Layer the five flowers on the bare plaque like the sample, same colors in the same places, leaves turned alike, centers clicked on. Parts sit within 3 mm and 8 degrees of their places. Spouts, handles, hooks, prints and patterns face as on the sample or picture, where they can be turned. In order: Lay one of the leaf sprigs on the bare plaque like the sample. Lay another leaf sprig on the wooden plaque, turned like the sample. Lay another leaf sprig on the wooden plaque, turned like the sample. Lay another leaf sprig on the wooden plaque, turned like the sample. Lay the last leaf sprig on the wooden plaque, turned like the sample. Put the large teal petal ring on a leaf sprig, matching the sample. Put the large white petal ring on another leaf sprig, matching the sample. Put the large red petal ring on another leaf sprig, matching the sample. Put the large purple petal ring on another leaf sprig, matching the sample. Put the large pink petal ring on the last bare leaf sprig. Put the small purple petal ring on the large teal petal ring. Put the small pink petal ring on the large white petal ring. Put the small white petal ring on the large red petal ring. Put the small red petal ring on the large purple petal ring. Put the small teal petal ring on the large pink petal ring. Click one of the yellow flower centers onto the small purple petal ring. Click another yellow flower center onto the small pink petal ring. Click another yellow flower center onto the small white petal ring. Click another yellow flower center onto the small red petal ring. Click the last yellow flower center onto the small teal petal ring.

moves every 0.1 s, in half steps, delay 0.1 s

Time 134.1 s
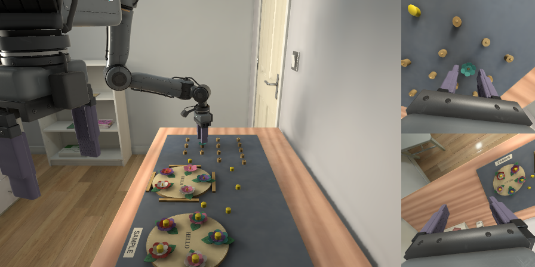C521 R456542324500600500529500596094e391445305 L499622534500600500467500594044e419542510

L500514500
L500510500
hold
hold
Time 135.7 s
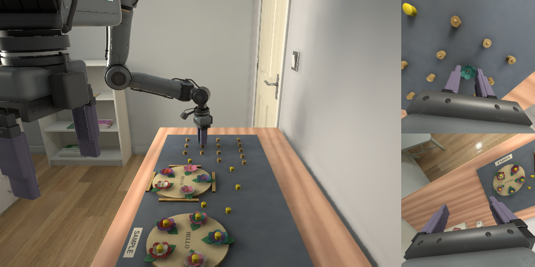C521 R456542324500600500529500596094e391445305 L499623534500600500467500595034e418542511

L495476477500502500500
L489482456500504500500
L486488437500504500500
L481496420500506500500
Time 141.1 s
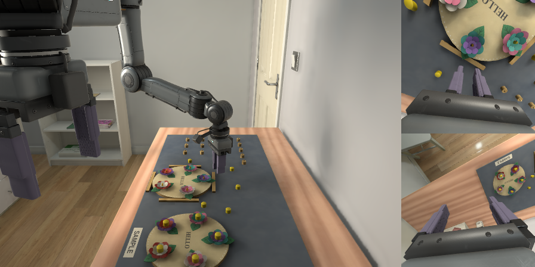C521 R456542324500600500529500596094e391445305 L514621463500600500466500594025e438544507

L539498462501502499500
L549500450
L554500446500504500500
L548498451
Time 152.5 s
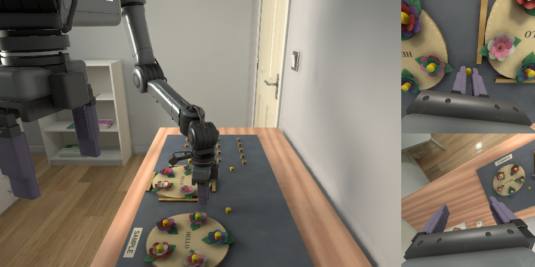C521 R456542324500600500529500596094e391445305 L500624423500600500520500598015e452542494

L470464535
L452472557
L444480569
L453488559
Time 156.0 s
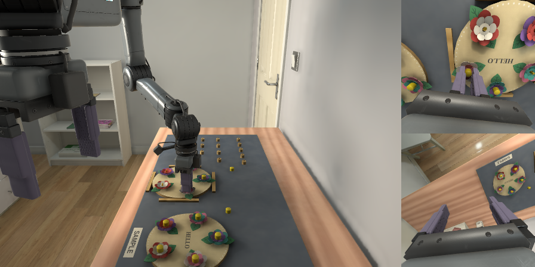C521 R456542324500600500529500596094e391445305 L487625439500600500520500598024e438544511

hold
hold
L499498499
L499494499
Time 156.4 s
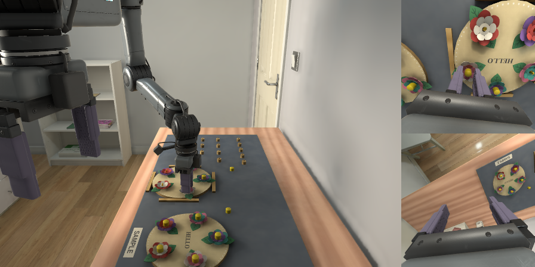C521 R456542324500600500529500596094e391445305 L487625439500600500520500598026e438544511

L500488500
L500482503
L499480511
L500482524
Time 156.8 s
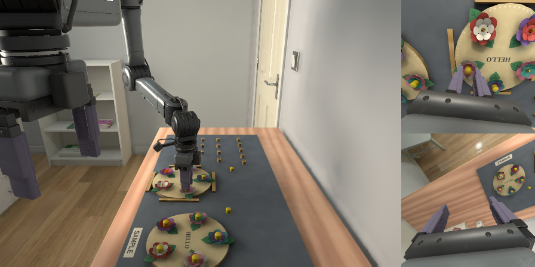C521 R456542324500600500529500596094e391445305 L487622439500600500520500598026e437544511

L502486544
L501492564
L500496581
L501500591
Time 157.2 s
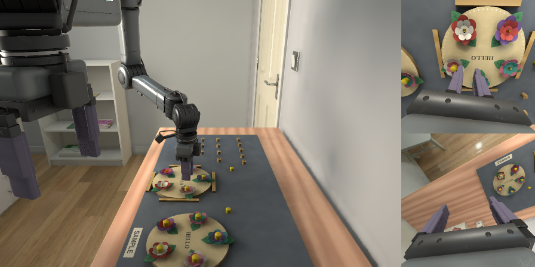C521 R456542324500600500529500596094e391445305 L487619451499600500520500598026e431544517

L501502594
L501500594
L500500595
L501504594
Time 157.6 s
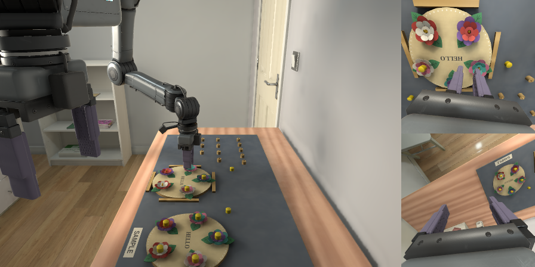C521 R456542324500600500529500596094e391445305 L487619472499600500520500598026e420541524

L501506588e467486517
L502506579e475488514
L502506565e480492508
L500506548e483494502
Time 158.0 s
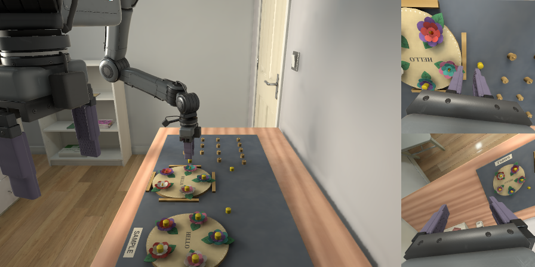C521 R456542324500600500529500596094e391445305 L487620489500600500520500598026e412538527

L500506533e490496504
L500504521e496498504
Le497500503
hold
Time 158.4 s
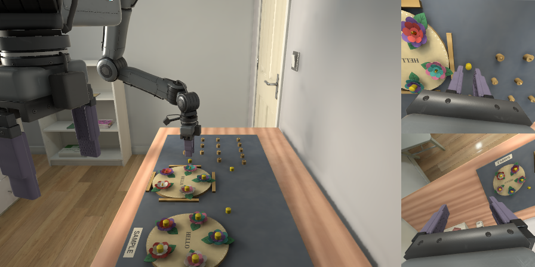C521 R456542324500600500529500596094e391445305 L487621497500600500520500598026e410537527

hold
L500508500
L500518500
L500526500
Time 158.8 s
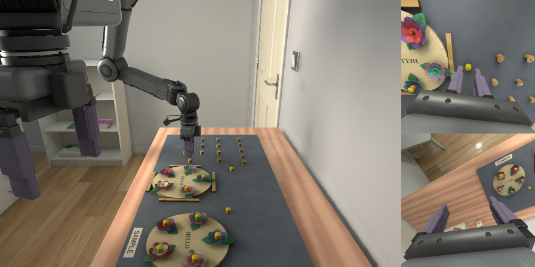C521 R456542324500600500529500596094e391445305 L486621497500600500520500598026e410537527

L500528500
L500524500
L500516500
L500508500
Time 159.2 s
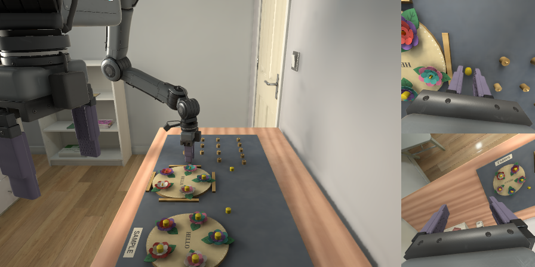C521 R456542324500600500529500596094e391445305 L486628497499600500520500598026e413537530

hold
hold
L500500500500500500475
hold
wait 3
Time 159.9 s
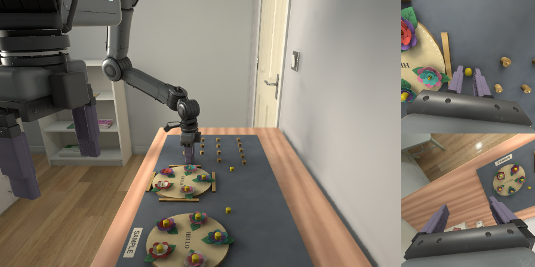C521 R456542324500600500529500596094e391445305 L487628497500600500520500598022e413537531

hold
hold
L500494500
L500486500
L500476500
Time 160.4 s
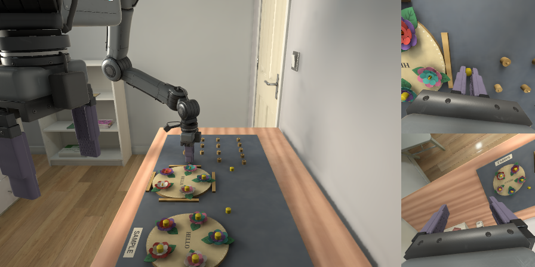C521 R456542324500600500529500596094e391445305 L487628497500600500520500598015e413537531

L499468499
L493466490
L490468477
L481474452
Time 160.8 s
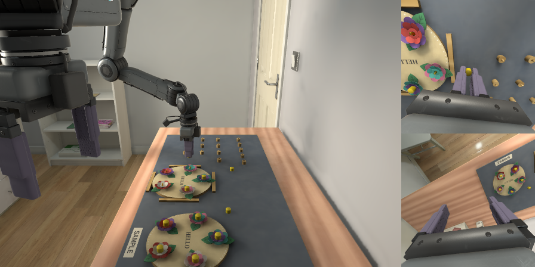C521 R456542324500600500529500596094e391445305 L486621496500600500520500598015e409537528

L471482432
L463492415
L459498405
L457500399
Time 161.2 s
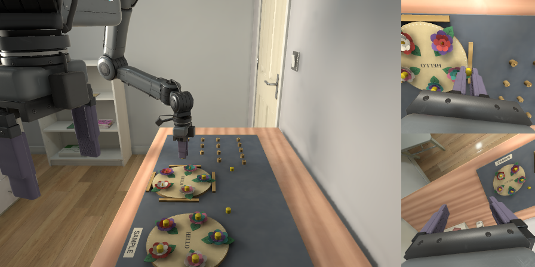C521 R456542324500600500529500596094e391445305 L481617485500600500520500598015e410536531

L455498400
L459498407
L462498416
L469496431
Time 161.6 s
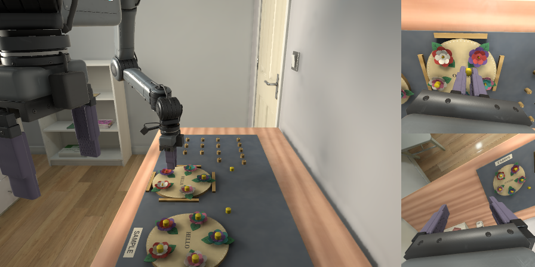C521 R456542324500600500529500596094e391445305 L471617461500600501520500598015e422539532

L476496446
L483496464
L488498478
L496500490
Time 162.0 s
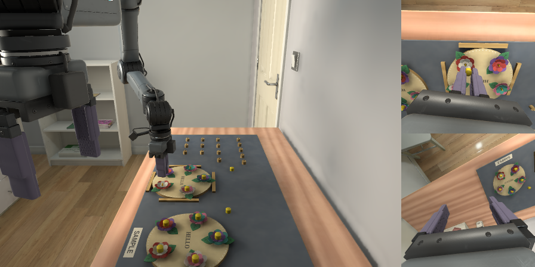C521 R456542324500600500529500596094e391445305 L466616448500600500520500598015e428541528

L500500497
hold
hold
L500506500
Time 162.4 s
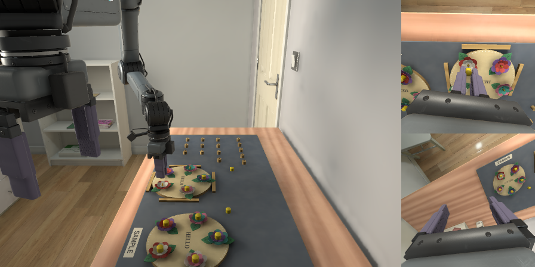C521 R456542324500600500529500596094e391445305 L465616447500600500520500598015e428541527

L501514501
L501520501
L500524500
L500522500
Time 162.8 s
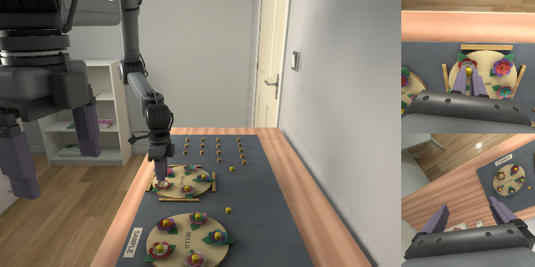C521 R456542324500600500529500596094e391445305 L465619447500600500520500598015e429541527

L500518500
L500514500
L499514501
L499516501
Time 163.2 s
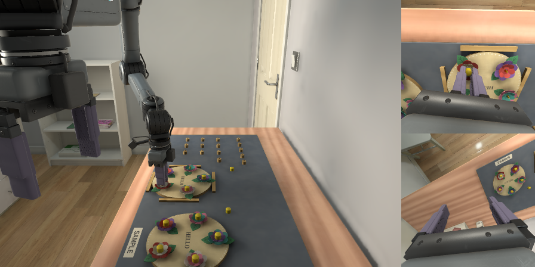C521 R456542324500600500529500596094e391445305 L465623447500600500520500598015e430542526

L498518504
L497524506
L497528506
L495528507501500499500
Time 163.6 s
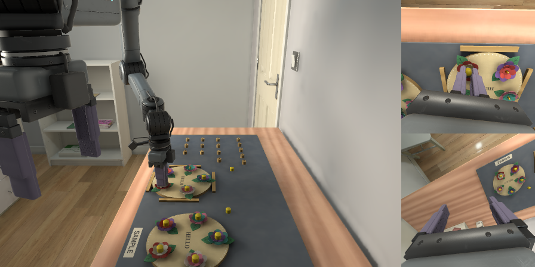C521 R456542324500600500529500596094e391445305 L465624447500600499520501598015e430542526

hold
hold
L497516506
L498510504
L499504501
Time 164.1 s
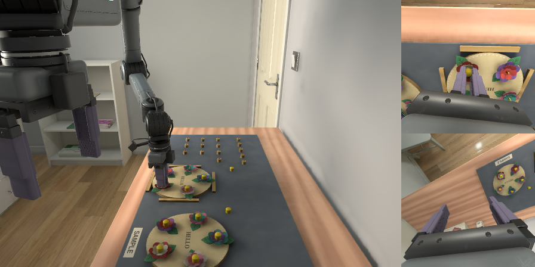C521 R456542324500600500529500596094e391445305 L465625447501600500520500598015e430542526

L500500500501500501511
hold
hold
hold
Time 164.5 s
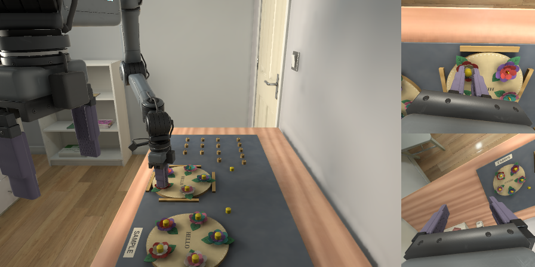C521 R456542324500600500529500596094e391445305 L465625447500600500520500598025e430542526

hold
L500496500
L500492500
L500488500
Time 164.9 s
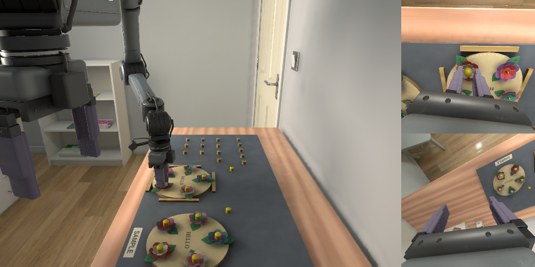C521 R456542324500600500529500596094e391445305 L465624447500600500520500598026e430542526

L501484501
L510482505
L521482511
L539486519
